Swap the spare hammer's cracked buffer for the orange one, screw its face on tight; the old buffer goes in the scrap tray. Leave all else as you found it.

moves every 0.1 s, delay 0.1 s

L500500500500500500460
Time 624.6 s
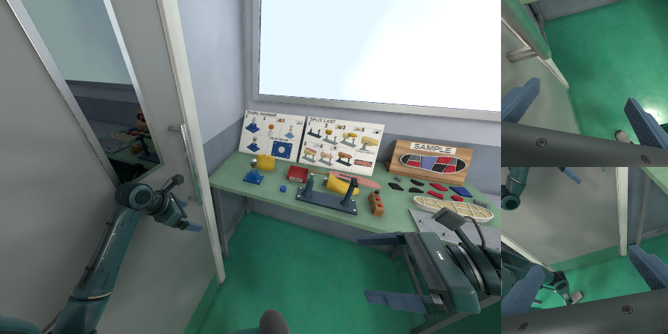C533 R558588288421554528539510591110e612598210 L451617342535584541564510424110e418611258

L505500500500501500460
L512500499500503500460
L525500497500507500460
L539500494500511500464
L547500492500513500500
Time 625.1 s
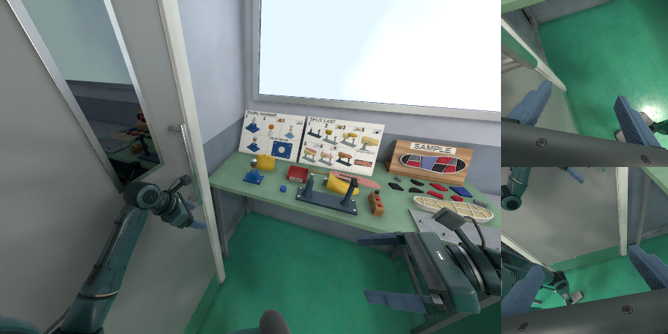C533 R558588288421554528539510591110e613598210 L462617340539584537556510418072e422611261

L550500490500513500500
L551499487500514500500
L551499483500515500500
L549500481500514500500e517501507
L546500480500513500500
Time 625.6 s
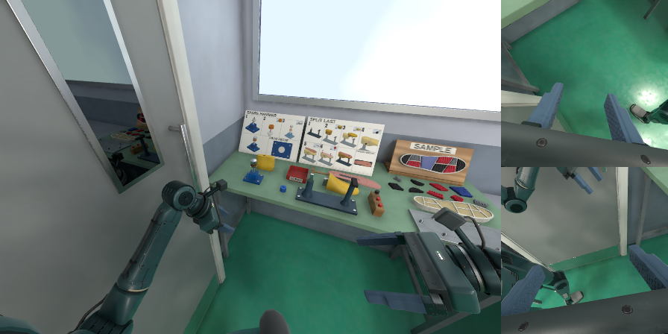C533 R558588288421554528539510591110e612598210 L489617333547585525532510406054e432612265

L536499483500511500500
L525500487500508499500
L513500492500504499500
L505500497
hold
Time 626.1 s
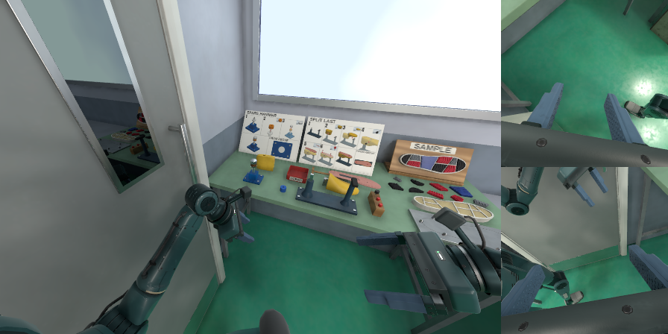C533 R558588288421554528539510591110e613598210 L501617327550584520521510403054e437613266

hold
hold
B501499501
B503497504
B506493507
B509490511
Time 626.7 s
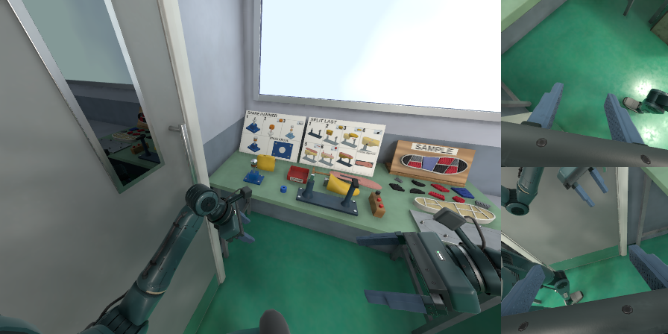C533 R558588288421554528539510591110e613598210 L501617327550584520521510403054e438613267

B511486515
B514483519
B517481522
B520478525
B522475528
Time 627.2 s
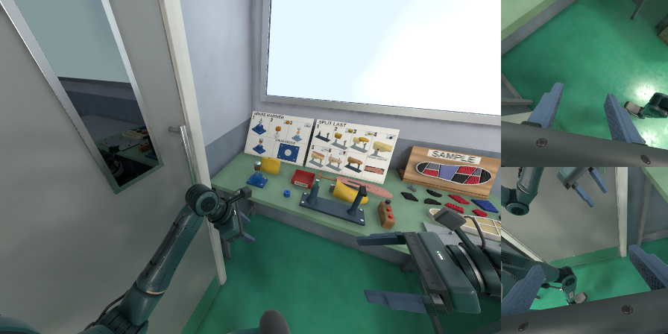C533 R558588288421554528539510591110e613598210 L501617327550584520521510403054e437613266

B524473531
B526471534
B528469536
B530467538
B532465540
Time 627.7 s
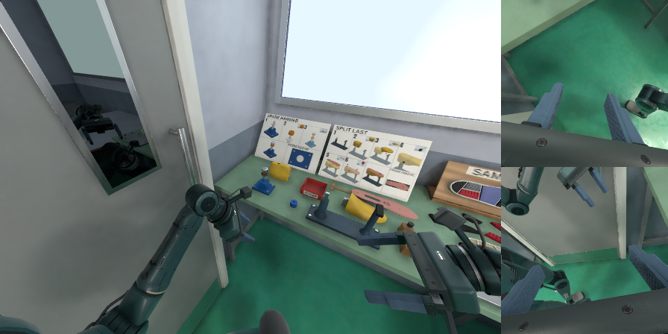C533 R558588288421554528539510591110e613598210 L501617327550584520521510403054e437613266

B533464541
B533463542
B533463543
B534463543
B535463543
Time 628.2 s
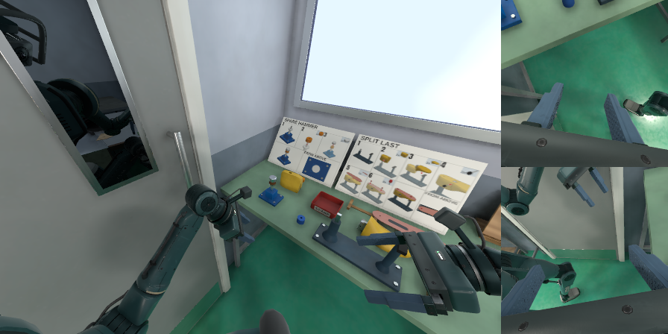C533 R558588288421554528539510591110e613598210 L501617327550584520521510403054e437613267

B535462543
B534463543
B532464542
B531465540
B531466539
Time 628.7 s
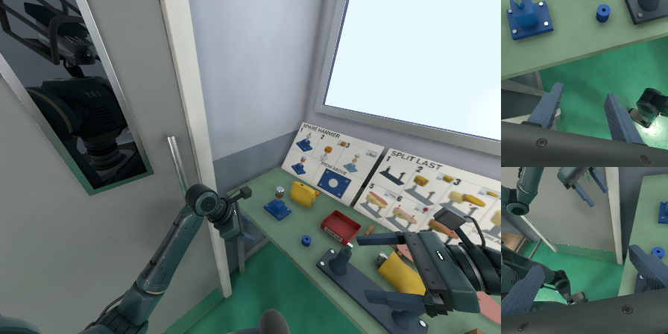C533 R558588288421554528539510591110e613598210 L501617327550584520521510403054e437613266

B530468537
B527470535
B525471532
B523473530
B521476527
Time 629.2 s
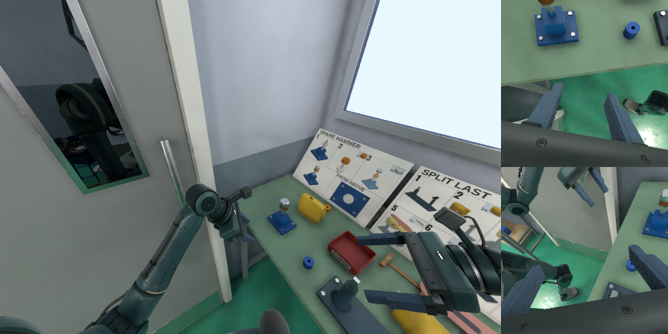C533 R558588288421554528539510591110e611598207 L501617327550584520521510403054e436613266

B519479524
B516482521
B513485517
B510488513
B507491510
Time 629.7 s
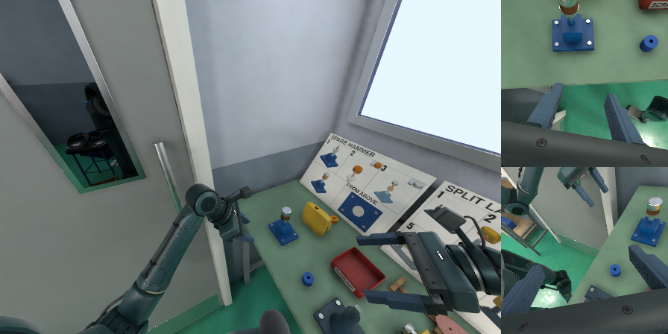C534 R558588288421554528539510591110e612598210 L501617327550584520521510403054e437613266

B505495506
hold
hold
hold
hold
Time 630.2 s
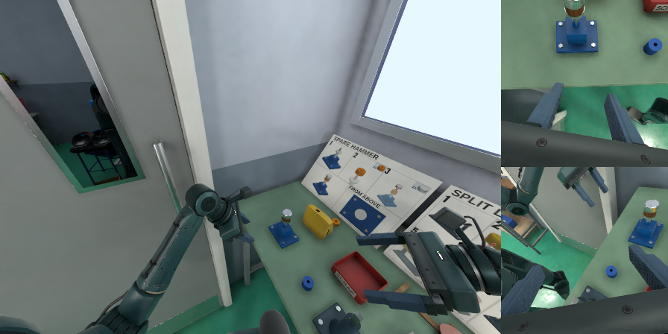C533 R558588288421554528539510591110e613598210 L501617327550584520521510403054e437613266

hold
hold
hold
L501499501503505502500
L503499502506511504500
L506498504510521507500
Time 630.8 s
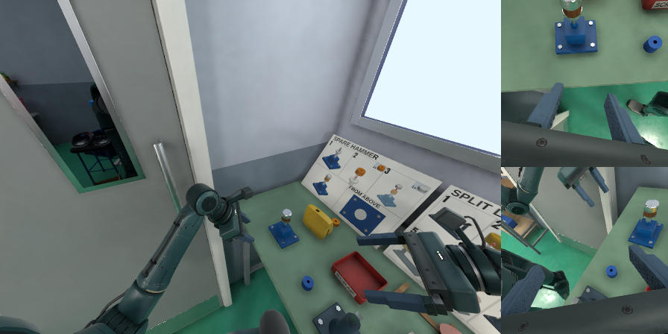C533 R558588288421554528539510591110e613598210 L501616327549585519513515402054e436612268

L509496505515530510500
L509496506517534511500
L509496506517535511500
L510495506517536511500
L510495506517537511500
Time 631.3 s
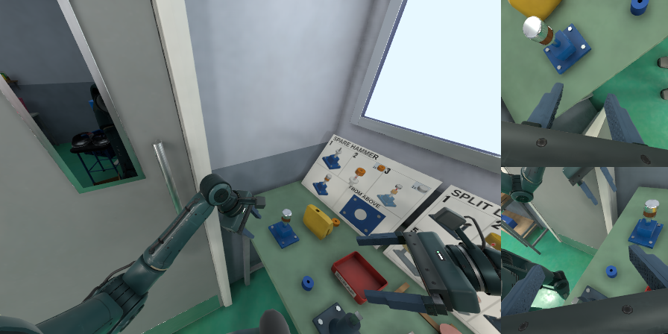C533 R558588288421554528539510591110e613598210 L506614330543589516449539423054e433603281

L510495506516538511500
L509495506515538511500
L509494506514537510500
L509494506514537510500
L509494506514539510500
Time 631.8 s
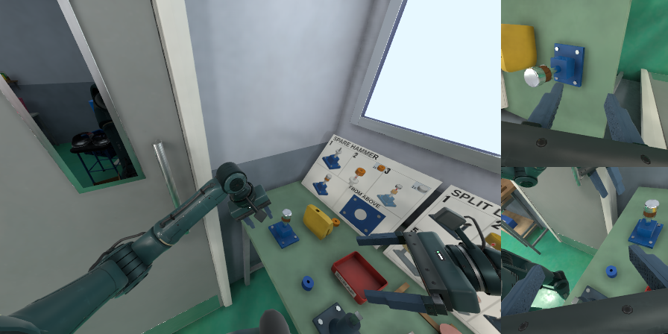C533 R558588288421554528539510591110e613598210 L511612333537592514410539480054e434595290

L510495506513540510500
L510495506512539509500
L509494506512539509500
L509494506511539509500
L509495506510539509500
